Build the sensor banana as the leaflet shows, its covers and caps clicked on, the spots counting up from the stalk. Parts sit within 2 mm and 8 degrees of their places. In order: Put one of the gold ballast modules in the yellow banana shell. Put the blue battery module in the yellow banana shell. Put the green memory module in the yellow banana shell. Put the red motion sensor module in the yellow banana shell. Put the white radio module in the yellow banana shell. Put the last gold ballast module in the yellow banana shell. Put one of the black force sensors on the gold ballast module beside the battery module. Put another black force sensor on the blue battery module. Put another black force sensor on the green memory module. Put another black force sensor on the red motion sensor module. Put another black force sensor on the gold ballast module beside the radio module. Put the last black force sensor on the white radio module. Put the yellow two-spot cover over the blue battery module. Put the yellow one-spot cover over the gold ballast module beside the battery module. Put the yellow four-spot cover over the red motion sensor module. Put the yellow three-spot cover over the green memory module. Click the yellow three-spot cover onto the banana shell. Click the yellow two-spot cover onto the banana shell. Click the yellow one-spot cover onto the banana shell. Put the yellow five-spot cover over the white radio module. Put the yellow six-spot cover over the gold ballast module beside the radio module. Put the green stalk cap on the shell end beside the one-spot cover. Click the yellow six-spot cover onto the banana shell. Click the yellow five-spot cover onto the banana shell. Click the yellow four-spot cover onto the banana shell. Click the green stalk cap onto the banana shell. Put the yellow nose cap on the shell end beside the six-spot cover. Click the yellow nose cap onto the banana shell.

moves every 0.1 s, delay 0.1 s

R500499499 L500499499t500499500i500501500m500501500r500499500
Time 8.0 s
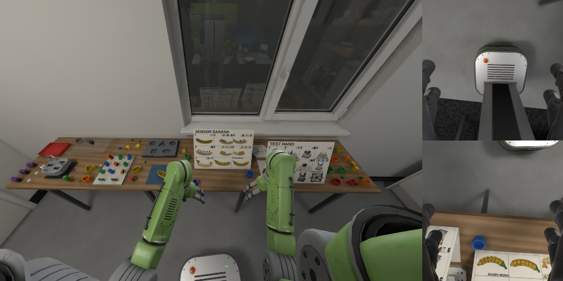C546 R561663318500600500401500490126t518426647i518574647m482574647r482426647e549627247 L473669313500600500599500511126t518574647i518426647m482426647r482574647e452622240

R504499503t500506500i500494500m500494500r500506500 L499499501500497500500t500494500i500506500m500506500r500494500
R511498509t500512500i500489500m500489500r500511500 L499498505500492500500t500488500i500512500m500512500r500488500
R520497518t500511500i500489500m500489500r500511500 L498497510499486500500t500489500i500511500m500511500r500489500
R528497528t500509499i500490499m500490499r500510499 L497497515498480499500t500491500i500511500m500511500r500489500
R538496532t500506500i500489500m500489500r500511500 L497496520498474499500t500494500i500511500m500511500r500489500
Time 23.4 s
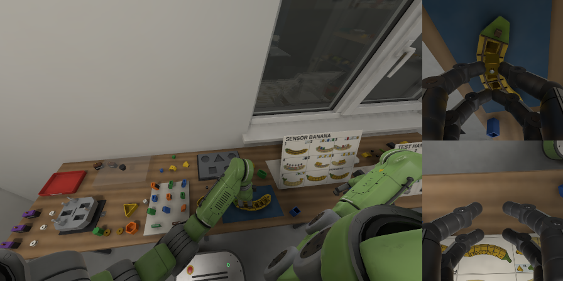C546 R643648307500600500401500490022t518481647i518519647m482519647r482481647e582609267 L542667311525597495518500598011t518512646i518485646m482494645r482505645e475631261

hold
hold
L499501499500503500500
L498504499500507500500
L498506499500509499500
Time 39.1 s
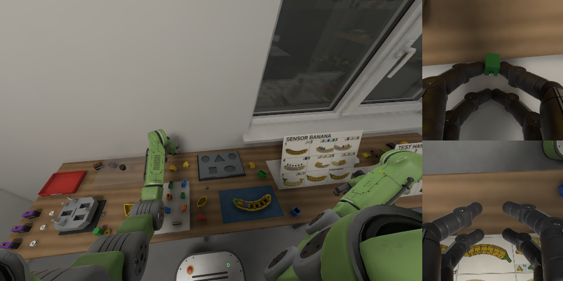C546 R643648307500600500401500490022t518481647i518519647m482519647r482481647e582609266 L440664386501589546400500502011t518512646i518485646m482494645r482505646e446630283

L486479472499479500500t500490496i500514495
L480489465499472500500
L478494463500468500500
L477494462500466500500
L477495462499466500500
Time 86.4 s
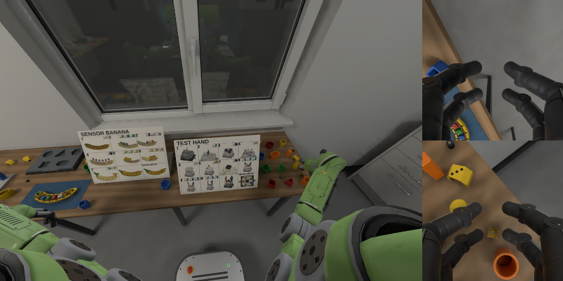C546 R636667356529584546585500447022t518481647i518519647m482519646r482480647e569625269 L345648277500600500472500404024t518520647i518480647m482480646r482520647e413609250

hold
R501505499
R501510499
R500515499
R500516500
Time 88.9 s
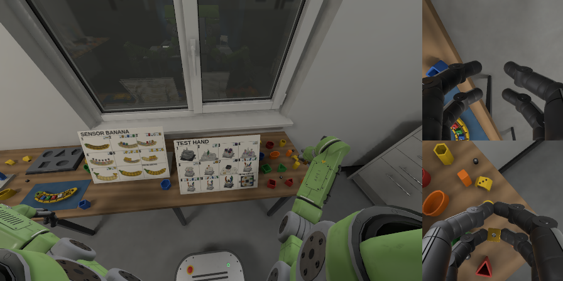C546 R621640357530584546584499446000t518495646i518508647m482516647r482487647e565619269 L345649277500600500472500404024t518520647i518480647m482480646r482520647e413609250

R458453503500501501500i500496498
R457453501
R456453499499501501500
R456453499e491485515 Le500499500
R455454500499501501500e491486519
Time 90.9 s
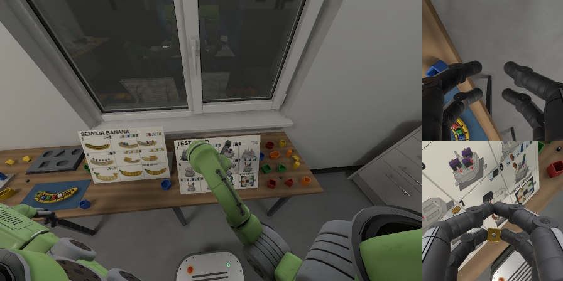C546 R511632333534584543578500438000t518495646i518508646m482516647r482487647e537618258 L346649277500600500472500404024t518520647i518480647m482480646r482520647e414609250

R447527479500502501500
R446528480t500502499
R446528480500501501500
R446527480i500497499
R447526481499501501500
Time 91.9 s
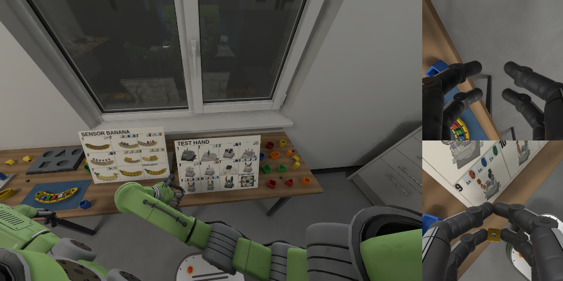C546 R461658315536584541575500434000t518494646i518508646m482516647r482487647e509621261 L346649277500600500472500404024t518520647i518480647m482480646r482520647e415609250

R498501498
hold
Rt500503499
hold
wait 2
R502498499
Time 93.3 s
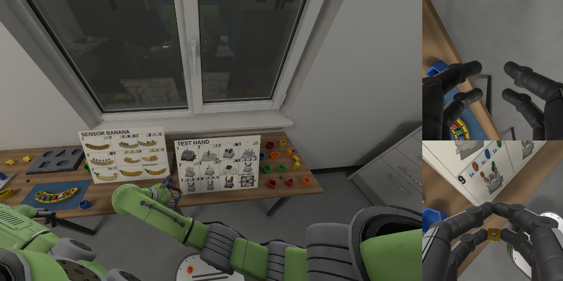C546 R461658315536584541575500434000t518495646i518508646m482516647r482487647e508621261 L346649277500600500472500404024t518520647i518480647m482480646r482520647e414609250

B501514500
B502519500
B502524500
Rt500502499 B503529501
B503534501
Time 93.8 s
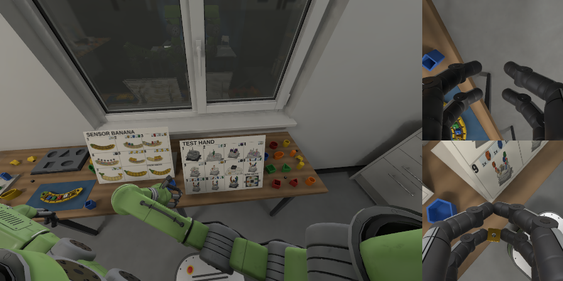C546 R460658315535584541575500434000t518495646i518508646m482516647r482487647e506621261 L345649277500600500472500404024t518520647i518480647m482480646r482520647e412609250

B504538500
B504542500
B504545500
B504548500
B505551501
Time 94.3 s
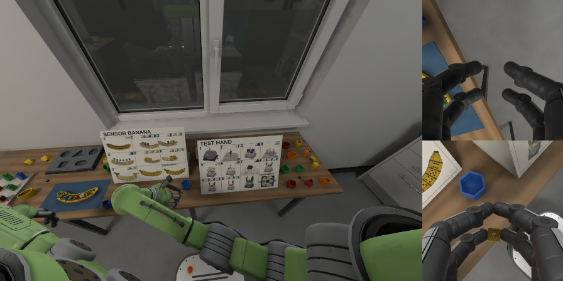C546 R460658315536584541575500434000t518495646i518508646m482516647r482487647e505621261 L346649277500600500472500404024t518520647i518480647m482480646r482520647e411609250

B505554501
B505557501
B505558500
B506559500
B506559501
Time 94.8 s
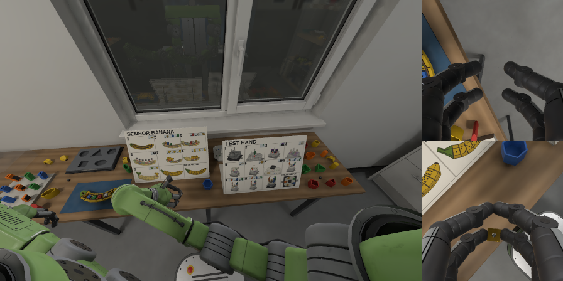C546 R460658315536584541575500434000t518495646i518508646m482516647r482487647e505621261 L346649277500600500472500404024t518520647i518480647m482480646r482520647e411609250

B506559501
B505559500
B505558500
B505556501
B505555501
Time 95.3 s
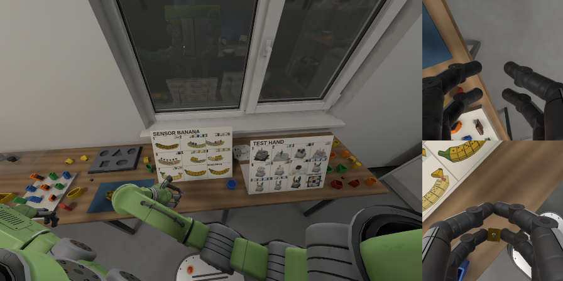C546 R461658315536584541575500434000t518495646i518508646m482516647r482487647e506621261 L346649277500600500472500404024t518520647i518480647m482480646r482520647e412609250

Ri500496498 B505553500
Rt500503499 B505550500
B504546501
B504543501
B504539500
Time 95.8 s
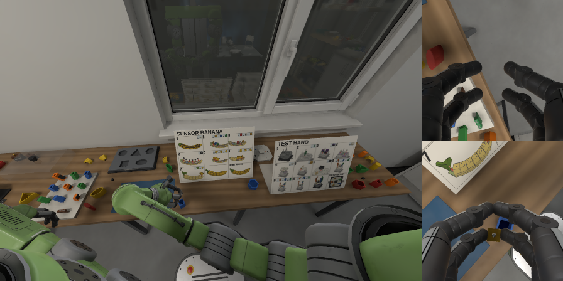C546 R461658315536584541575500434000t518495646i518508646m482516647r482487647e507621261 L346649277500600500472500404024t518520647i518480647m482480646r482520647e413609250

B503535500
B503530500
Rt500502499 B503525500
Ri500497499 B502520500
B501515500
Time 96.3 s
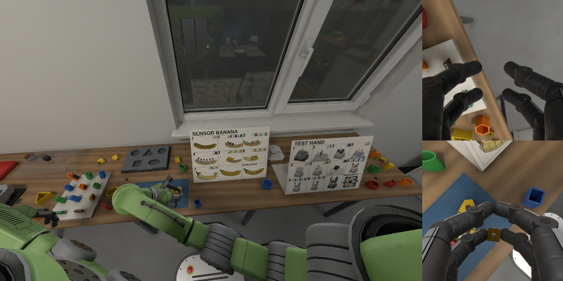C546 R461658315536584541575500434000t518495646i518508646m482516647r482487647e509621261 L347649277500600500472500404024t518520647i518480647m482480646r482520647e414609250

B501510500
hold
hold
hold
hold
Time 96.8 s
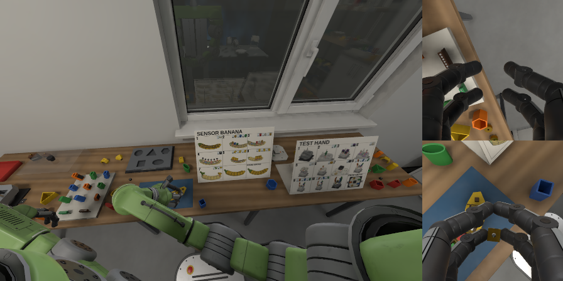C546 R461658315536584541575500434000t518495646i518508646m482516647r482487647e509621261 L346649277500600500472500404024t518520647i518480647m482480646r482520647e415609250

hold
hold
R500499505500501500500
R501500513500503500500e493494508
R501502521500505500500e491492513
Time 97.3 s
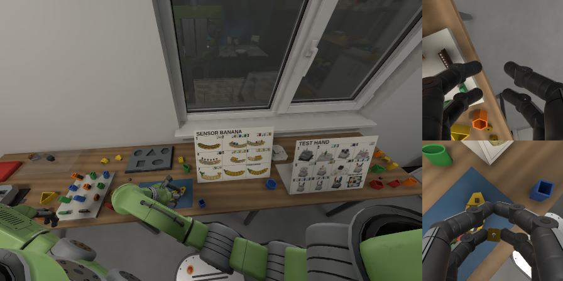C546 R460658317536584541575500433000t518495646i518508646m482516647r482487647e508620263 L346649277500600500472500404024t518520647i518480647m482480646r482520647e414609250

R500504526500506500500
R500512522500505500500
R500518515501503501500
R500518508
R501513502
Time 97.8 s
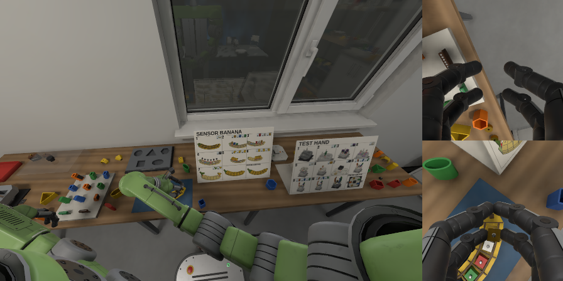C546 R460664327540584537568500427000t518495646i518508646m482516647r482487647e503621269 L346649277500600500472500404024t518520647i518480647m482480646r482520647e415609250

R502507499500500501500
hold
R500499499500500500500
hold
R501499499
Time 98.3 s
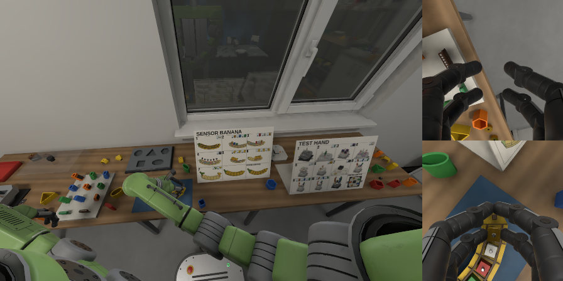C546 R460667328540584537568500427000t518495646i518508646m482516647r482487647e503621269 L346649277500600500472500404024t518520647i518480647m482480646r482520647e414609250

hold
hold
R501505499
R501511499
R502512500500501500500t500503499
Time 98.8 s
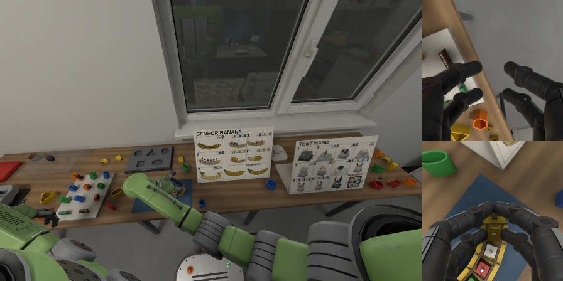C546 R460670328540584537568500427000t518495646i518508646m482516647r482487647e503622269 L346649277500600500472500404024t518520647i518480647m482480646r482520647e414609250

R501510499t500502499
R501506499t500498499i500500499m500497498r500503498
Rt500490500i500508500m500501499r500497499
Rt500485501i500513501m500503500r500493500
Rt500488501m500504501
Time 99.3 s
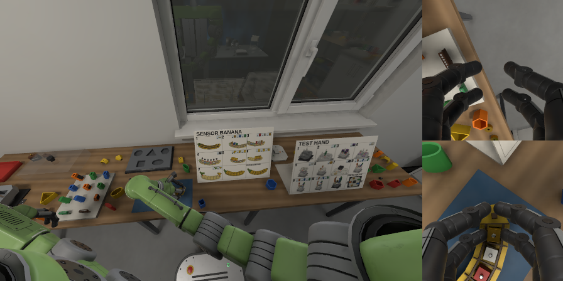C546 R460673328540584537568499426013t518486646i518514646m482517646r482484646e503623269 L346649277500600500472500404024t518520647i518480647m482480646r482520647e414609250

hold
hold
Ri500500499
hold
Rt500501500
hold
Ri500500501
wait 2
R501496499 L501495499
R501490499e500492500 L501490499e499491500
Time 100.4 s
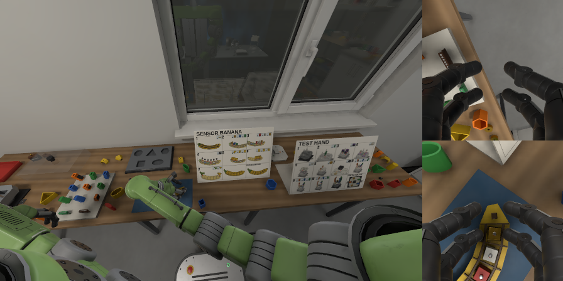C546 R460673328540584537568500426024t518480647i518520647m482520647r482480647e504623269 L346649277500600500472500404024t518520647i518480647m482480646r482520647e414609250

R501484499e500485500 L501484499e499485500
R501479499e499481500 L501478499e499481501
R501477499e499480500 L502476499e498479501
R501476499e499479500 L502476499e499478501
R501478499e500479500 L501478500e499479501
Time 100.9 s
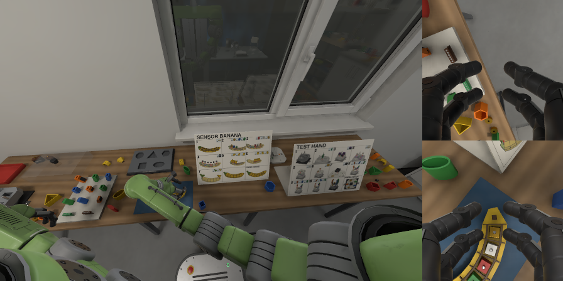C546 R460671328540584537568500426023t518480647i518520647m482520647r482480647e503622269 L346647277500600500473500404024t518520647i518480647m482480646r482520647e414607250

R501480499e500479500 L501480500e498480501
R501480499e500479500 L501480499e499481500
R501479500e500479500 L501479499e499480500
R502478499e500479500 L502478499e499479500
R502478499e500478500 L502478499e499479500
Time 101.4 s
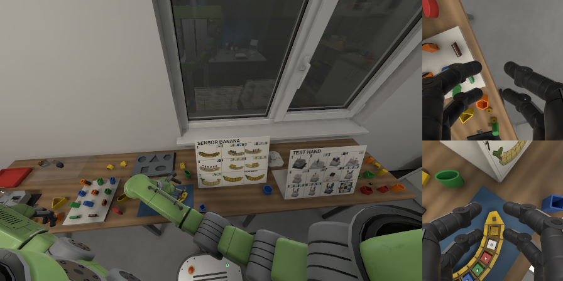C546 R460671328540584537568500426023t518480647i518520647m482520647r482480647e504622269 L346647277500600500472500404024t518520647i518480647m482480646r482520647e414607250

R501479499e499478500 L501478499e499480500
R501479499e499479500 L501478499e498480501
R501479499e499479500 L501479499e499480500
R501479499e499479500 L501479499e499479500
R501479499e499479500 L502479499e499480500
